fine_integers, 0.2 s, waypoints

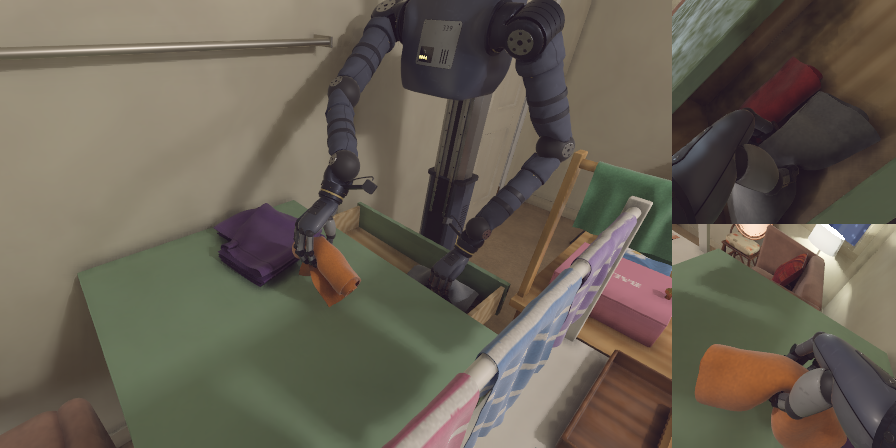R 633 133 943, 2 17 -98, 100 0 2, 23, tips 16 29 125, 21 66 126, 4 67 125, -13 62 122, -27 63 109. L 219 225 693, -12 -4 -99, -98 16 11, 18, tips 16 -30 124, 21 -63 126, 4 -63 125, -13 -58 122, -28 -59 109. Base. Camera 1039 646 1441, -56 -64 -53, -76 65 3
63346,13275,94288,-21387,-21359,-2031,2264,1584,2877,12473,2101,6594,12576,442,6688,12498,-1286,6154,12176,-2736,6316,10919,21923,22451,69348,19649,-23018,-678,1769,1591,-3017,12437,2105,-6311,12572,413,-6261,12477,-1258,-5783,12214,-2761,-5913,10949,0,0,0

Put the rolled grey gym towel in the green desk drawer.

63342,13280,94306,-21383,-21360,-2028,1916,1515,3135,12425,2100,6479,12471,444,6627,12482,-1279,6079,12154,-2741,6296,10919,21843,22398,69132,19651,-23016,-688,1542,1539,-3230,12387,2106,-6203,12550,413,-6242,12471,-1251,-5727,12196,-2758,-5958,10945,0,0,2
